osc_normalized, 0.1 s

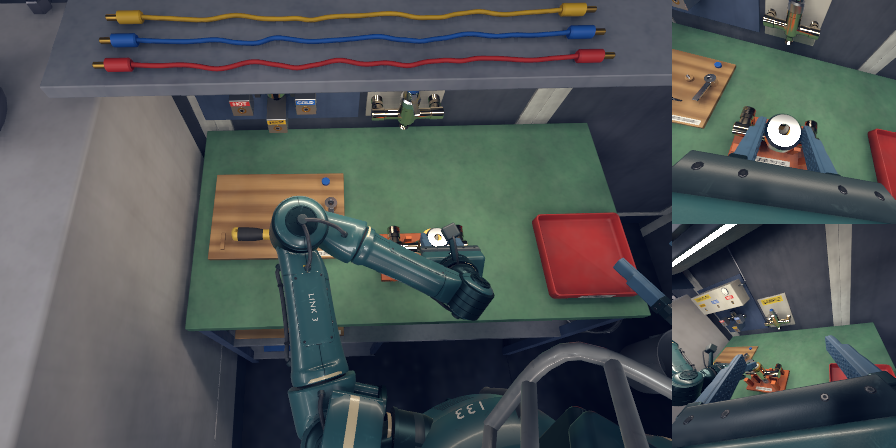R 393 -201 386, 79 54 -29, 53 -84 -12, 110. L 449 87 180, 73 16 -66, 21 -98 0, 49. Base. Camera 88 240 994, 40 7 -91, 19 -98 1

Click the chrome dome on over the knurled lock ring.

[0.000, 0.000, 0.000, 0.000, 0.000, 0.000, -1.00, 0.012, -0.001, -0.062, 0.000, 0.000, 0.000, 0.29, 0.000, 0.000, 0.000]
